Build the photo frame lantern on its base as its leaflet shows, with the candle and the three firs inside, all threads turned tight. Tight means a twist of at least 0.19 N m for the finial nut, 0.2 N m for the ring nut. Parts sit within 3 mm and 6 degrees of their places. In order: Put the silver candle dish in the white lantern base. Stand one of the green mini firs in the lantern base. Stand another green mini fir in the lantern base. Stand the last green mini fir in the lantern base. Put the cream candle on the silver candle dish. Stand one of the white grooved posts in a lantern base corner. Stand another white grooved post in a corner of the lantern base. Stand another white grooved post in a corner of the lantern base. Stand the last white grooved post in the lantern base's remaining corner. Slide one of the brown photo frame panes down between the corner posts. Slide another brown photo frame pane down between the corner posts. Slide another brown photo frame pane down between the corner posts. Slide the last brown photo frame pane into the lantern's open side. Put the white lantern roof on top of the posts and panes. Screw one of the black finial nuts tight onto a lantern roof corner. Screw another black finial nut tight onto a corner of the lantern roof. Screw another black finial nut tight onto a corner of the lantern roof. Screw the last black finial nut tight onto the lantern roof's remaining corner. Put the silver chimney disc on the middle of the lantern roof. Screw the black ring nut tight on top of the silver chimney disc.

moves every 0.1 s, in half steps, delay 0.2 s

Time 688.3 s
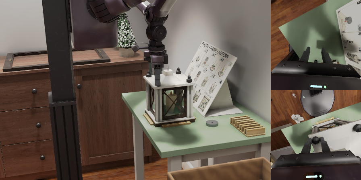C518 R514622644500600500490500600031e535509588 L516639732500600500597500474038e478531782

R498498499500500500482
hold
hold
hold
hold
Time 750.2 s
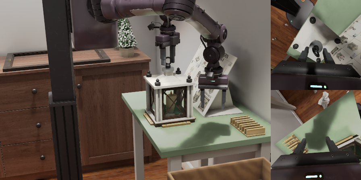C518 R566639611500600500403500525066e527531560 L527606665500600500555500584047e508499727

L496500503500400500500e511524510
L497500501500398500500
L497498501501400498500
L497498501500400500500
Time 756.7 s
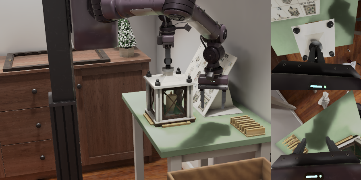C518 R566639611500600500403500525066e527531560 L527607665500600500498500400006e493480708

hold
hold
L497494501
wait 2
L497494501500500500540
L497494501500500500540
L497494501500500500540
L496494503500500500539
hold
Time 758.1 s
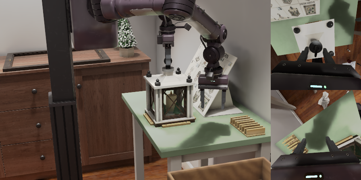C518 R566639611500600500403500525066e527531561 L527606665500600500498500400048e493480708

L497500501500476500500
L496500503500450500500
L496500503500420500500
L496500503500402500500
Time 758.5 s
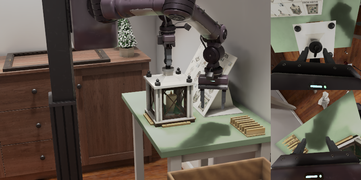C518 R566639611500600500403500525066e527531561 L527606665500600500518500402048e494481710

L497500501500396500500
L497498501501394498500
L497498501501396498500
L496498503500396500500
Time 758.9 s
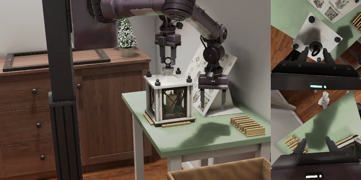C518 R566639611500600500403500525066e527531561 L527606665500600500582500443048e499486716

L496500503498396499500e518524521
L499500502500396500500
L497498501500396500500
L497498501501396498500
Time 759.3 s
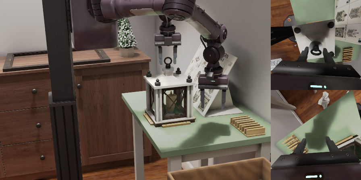C518 R566639611500600500403500525066e527531560 L527606665500600500598500520048e503491722

L496500503500396500500
L497500501500394500500e514526516
L497498501500394500500
L497498501500420500500
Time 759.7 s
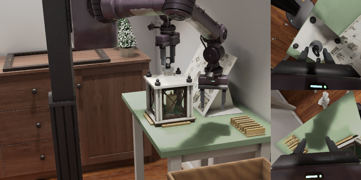C518 R566639611500600500403500525066e527531560 L527606665500600500553500585048e507497726

L496500503501464498500
L496498503501492498500
hold
L497498501500500500460
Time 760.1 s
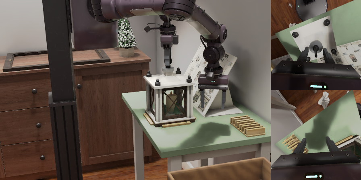C518 R566639611500600500403500525066e527531560 L527606665500600500519500598048e508500728

L499500502500500500460
L499500502500500500460
hold
L496498503500500500460
hold
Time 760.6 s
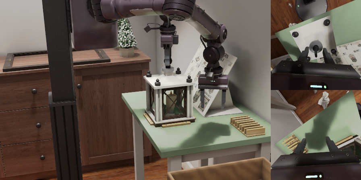C518 R566639611500600500403500525066e527531560 L527606665500600500519500598032e508500728

hold
hold
hold
hold
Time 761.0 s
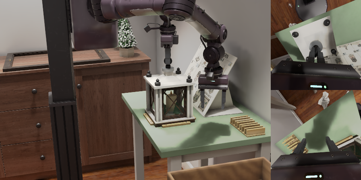C518 R566639611500600500403500525066e527531560 L527606665500600500519500598007e508500728

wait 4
L496502503
hold
hold
L496502503500518500500
L496502503500536500500
L496502503500550500500
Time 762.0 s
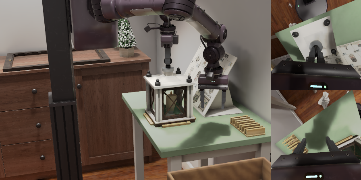C518 R566639611500600500403500525066e527531560 L527606665500600500525500597006e508500728

L496502503500560500500
L496502503500566500500e491482484
L496502503500564500500
L496502503500556500500
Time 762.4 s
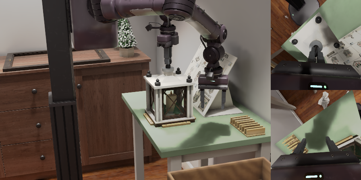C518 R566639611500600500403500525066e527531560 L527606665500600500562500578006e506497726

L496502503500544500500
L496502503500526500500
hold
hold
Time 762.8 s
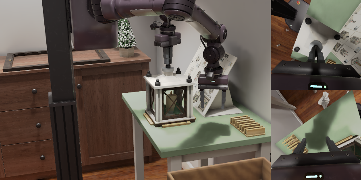C518 R566639611500600500403500525066e527531560 L527606665500600500583500556006e505494724

L496502503500504500514
hold
hold
hold
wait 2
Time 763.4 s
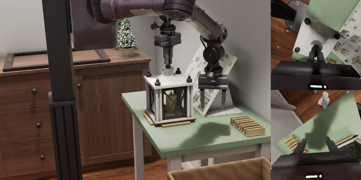C518 R566639611500600500403500525066e527531560 L527607665500600500583500555020e505495724

L497496501
L497484501
L496470503
L496454503
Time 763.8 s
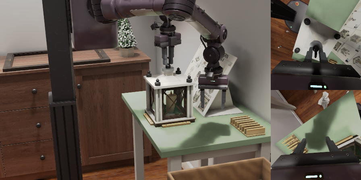C518 R566639611500600500403500525066e527531560 L527606665500600500584500554020e505494724

L495442506500498500500
L490442524500490500500
L484450543500480500529
L477460560500472500500e466480557
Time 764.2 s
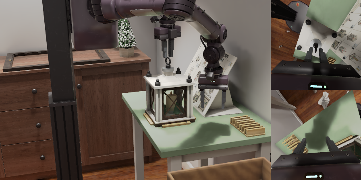C518 R566639611500600500403500525066e527531560 L526595666500600500583500556020e499488729

L474468570500468500500e460484563
L471472573500468500500
L471476573502468501500
L472482571502466501500
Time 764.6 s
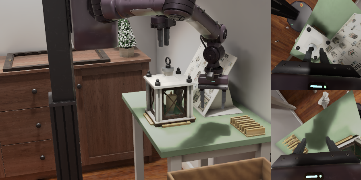C518 R566639611500600500403500525066e527531560 L522587679500600500569500572039e490485744

L474486566500468500500
L482492552500476500500
L486496535500486500500
L491500518502494501500
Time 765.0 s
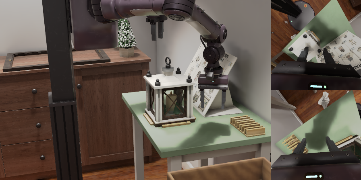C518 R566639611500600500403500525066e527531560 L516583694500600500550500587049e481486757

L495500504502498501500
hold
hold
hold
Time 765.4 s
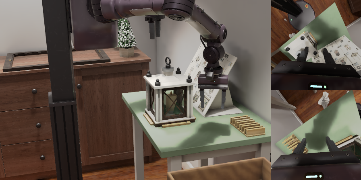C518 R566639611500600500403500525066e527531560 L515583697500600500545500589049e480487759

hold
hold
hold
hold
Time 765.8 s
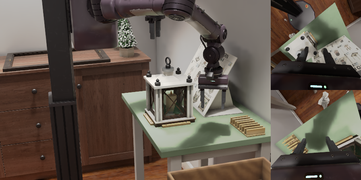C518 R566639611500600500403500525066e527531560 L515583697500600500545500589049e480487758

hold
hold
hold
hold
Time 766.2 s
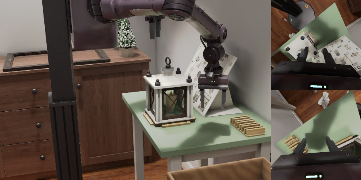C518 R566639611500600500403500525066e527531560 L515583697500600500545500589049e480487758

hold
hold
hold
hold
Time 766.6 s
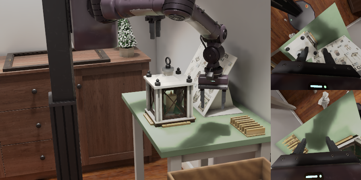C518 R566639611500600500403500525066e527531560 L515583697500600500545500589049e480487758

done
